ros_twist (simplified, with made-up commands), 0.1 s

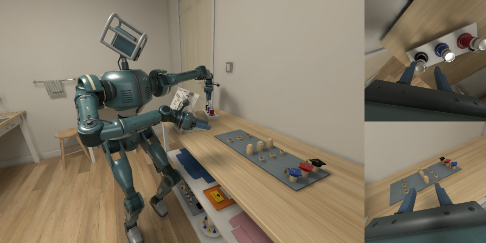R 508 142 191, 59 73 -34, 77 -64 -2, 48. L 13 783 134, 0 0 -100, 26 -96 0, 47. Base. Camera 972 -433 484, -70 63 -34, 68 73 -5

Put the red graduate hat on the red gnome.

right_twist: {linear: {x: 0.000, y: 0.000, z: 0.000}, angular: {x: 0.00, y: 0.00, z: 0.00}}
right_gripper: {position: 0.048}
left_twist: {linear: {x: 0.000, y: 0.000, z: 0.000}, angular: {x: 0.00, y: 0.00, z: 0.00}}
left_gripper: {position: 0.047}
cmd_vel: {linear: {x: 0.194, y: -0.072}, angular: {z: 0.00}}
